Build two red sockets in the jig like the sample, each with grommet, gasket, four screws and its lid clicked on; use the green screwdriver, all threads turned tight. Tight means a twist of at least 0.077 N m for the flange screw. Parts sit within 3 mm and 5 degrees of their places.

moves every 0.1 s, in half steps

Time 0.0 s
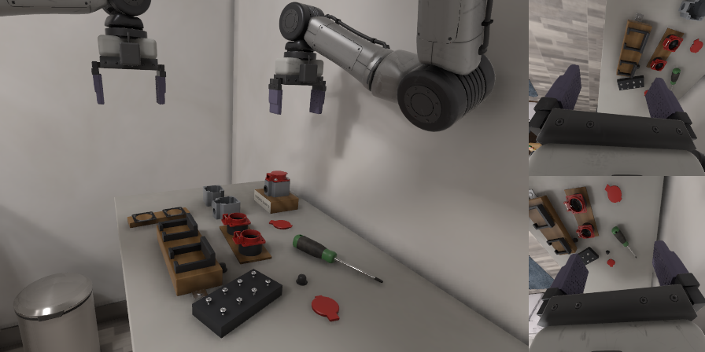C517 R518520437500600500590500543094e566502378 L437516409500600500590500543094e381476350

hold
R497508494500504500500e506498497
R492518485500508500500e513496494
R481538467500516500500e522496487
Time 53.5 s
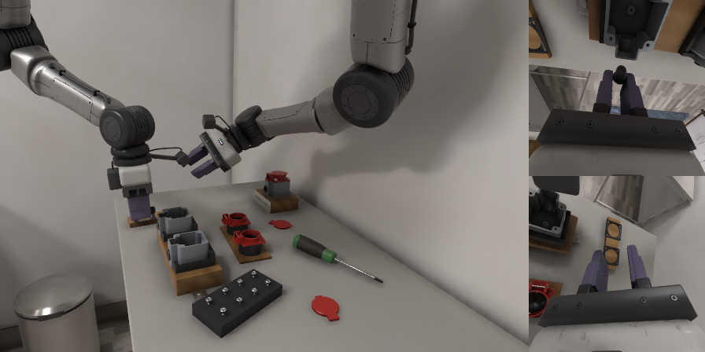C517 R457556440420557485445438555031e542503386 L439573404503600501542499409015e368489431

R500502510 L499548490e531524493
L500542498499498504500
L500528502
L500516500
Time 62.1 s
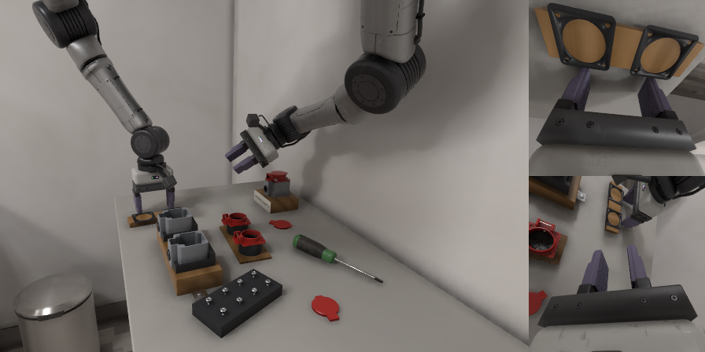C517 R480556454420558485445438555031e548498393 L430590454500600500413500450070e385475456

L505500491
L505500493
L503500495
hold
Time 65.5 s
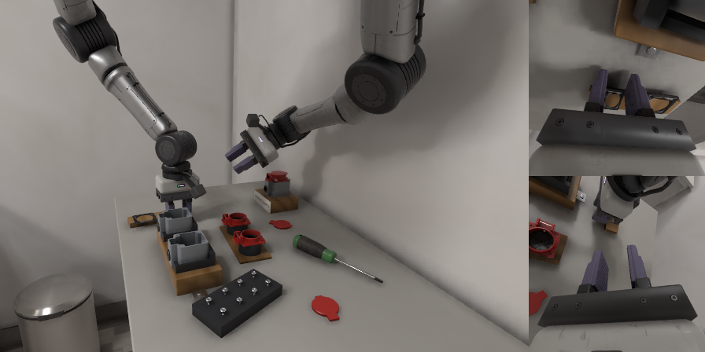C517 R480556454420558485445438555031e548498392 L449589439500600500413499450026e396482454

hold
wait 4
L500492500
L502478498
L504456489
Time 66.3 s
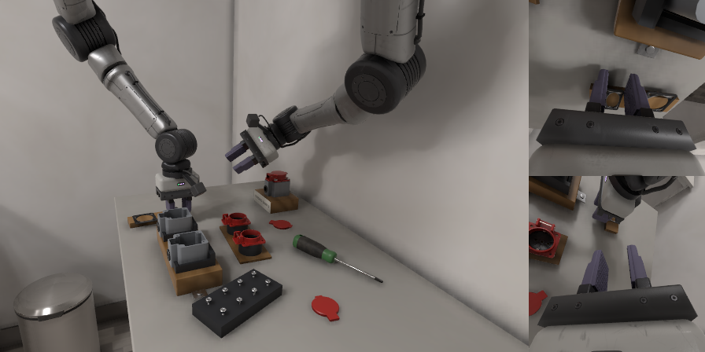C517 R480556454420558485445438555031e548498392 L449587439500600500413500450026e396481454

L508438474500502500500
L515424453500504500500
L523418436500504500500
L530432417498504502500
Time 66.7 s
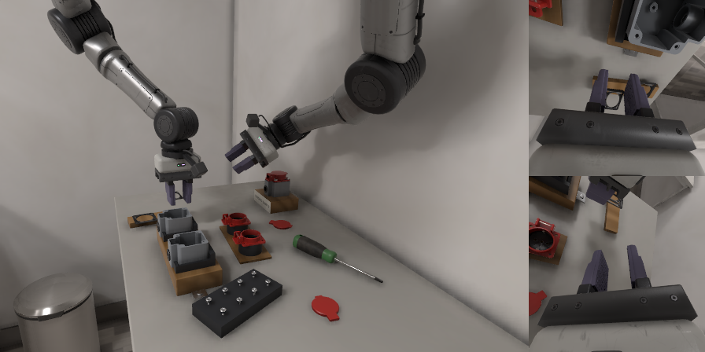C517 R480556454420558485445437555031e548498392 L452572430500600500412500452026e392477457

L534454404498506502500
L535478398498508502500e548534483
L532492404498506502500
L526500429
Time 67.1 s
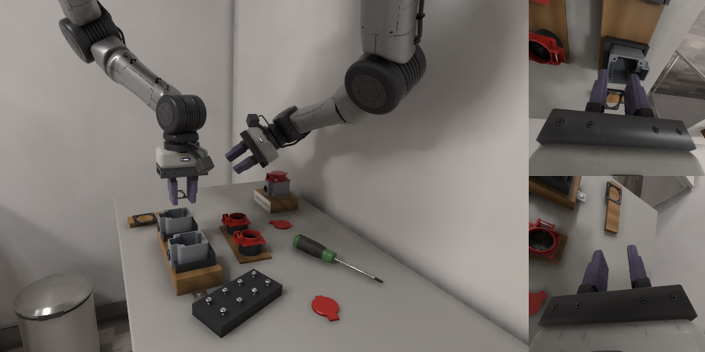C517 R480556454420558485445438555031e549498392 L459566411498600499410498456026e401483454

L515502453500502500500
L507500479500502500500
hold
L500500500
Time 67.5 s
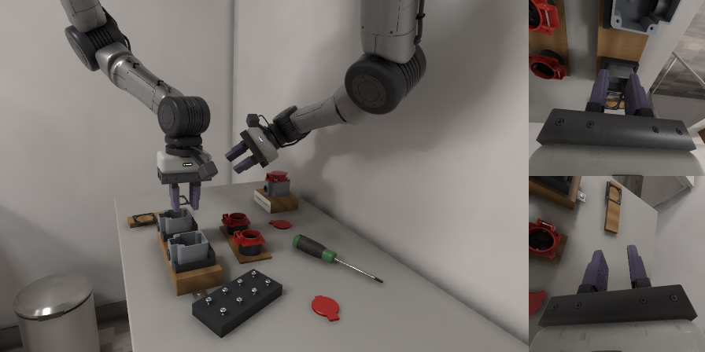C517 R480556454420558485445438555031e549498392 L461566404498600499410498457026e404487451

hold
hold
hold
L500510500
L502520498
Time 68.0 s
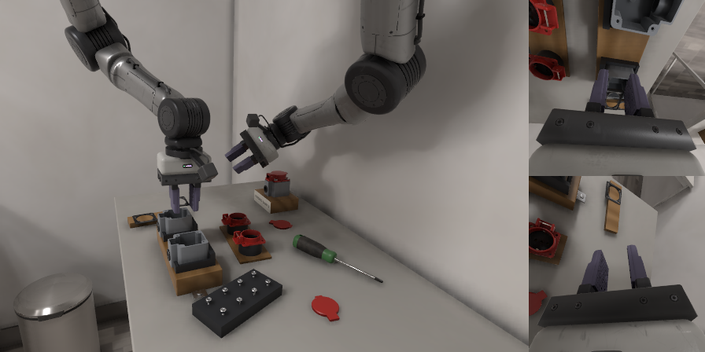C517 R480556454420558485445438555031e549498392 L461567404498600499410497457026e404487451

L502528498
L502528498
L500522500
L500512500
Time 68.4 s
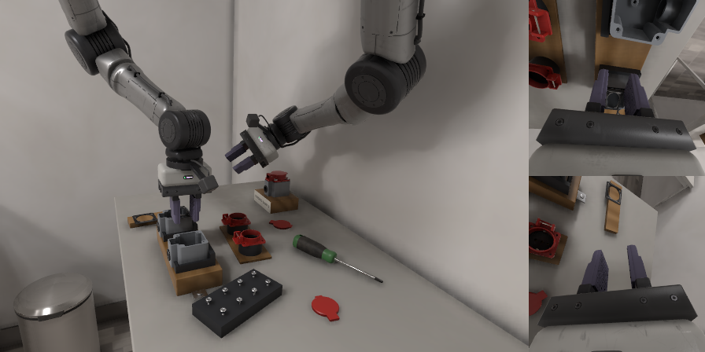C517 R480556454420558485445438555031e549498392 L462572404498600499410497457026e405489449

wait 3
L500500500500500500540
L500500500500500500540
L500500500500500500540
L498500500500500500540
L498500500500500500540
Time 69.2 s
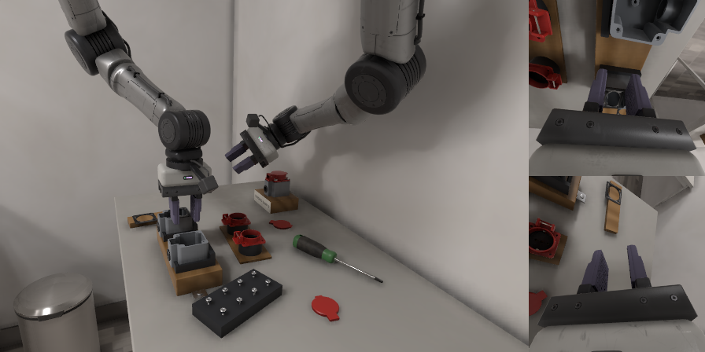C517 R480556454420558485445438555031e549498392 L462572404498600499410498457034e405489449

L500500500500500500536
hold
hold
hold
